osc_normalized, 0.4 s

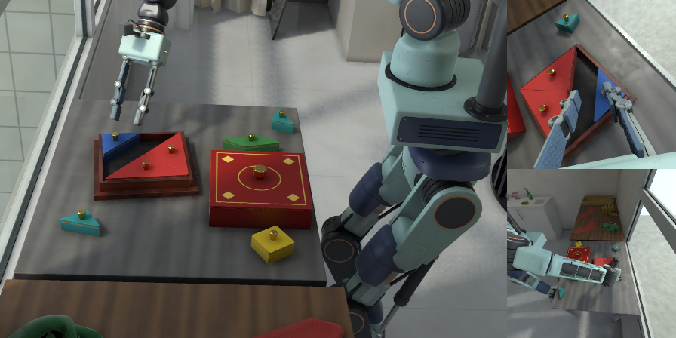R 651 3 109, 16 60 -78, 97 -26 0, 42. Camera 366 1418 943, 0 -83 -56, -100 -5 7

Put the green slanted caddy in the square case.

[-0.528, -0.151, -0.001, -0.030, 0.018, -0.195, 0.39]
